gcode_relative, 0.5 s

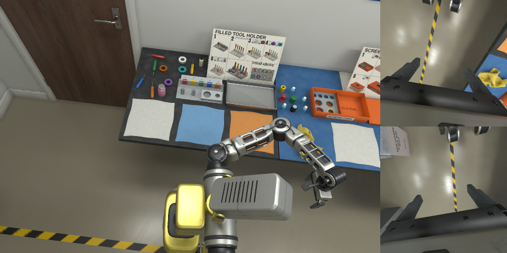R 386 -252 182, 0 0 -100, 0 100 0, 110. L 458 87 212, 0 0 -100, 0 100 0, 110. Base. Camera -131 -278 1387, 4 50 -87, 100 2 6

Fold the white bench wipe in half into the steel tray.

T1 G91 G1 X0.1 Y1.3 Z-0.2
M100 (base) 11.9 0.4 7.1
